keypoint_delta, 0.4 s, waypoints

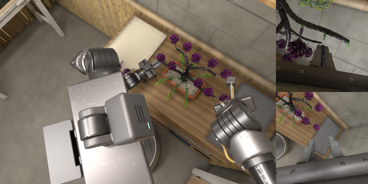R 310 690 166, 38 84 40, 86 -48 18, 36. L 93 1007 477, 83 -5 56, -56 3 83, 7. Base. Camera 1983, -4 96 28, 100 4 0

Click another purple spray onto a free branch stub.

R500500500 L501502499504499496496499507 B500500500
